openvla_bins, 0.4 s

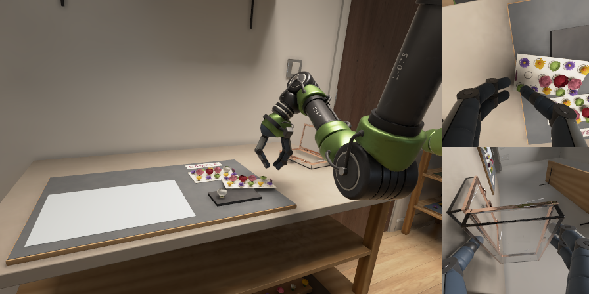R 446 -15 1048, -99 -16 2, 15 -97 -21, 104, tips 0 -61 146, 12 60 147, -12 60 147. L 156 50 780, -4 96 28, -99 0 -16, 15, tips 0 16 145, 12 -16 147, -12 -16 147. Base. Camera 337, 4 -96 -28

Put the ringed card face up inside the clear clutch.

128 128 128 128 128 128 180 128 128 128 128 128 128 128 128 128 127 150 132 110 129 125 29 128 128 128 128 128 128 128 128 128 128 128 128
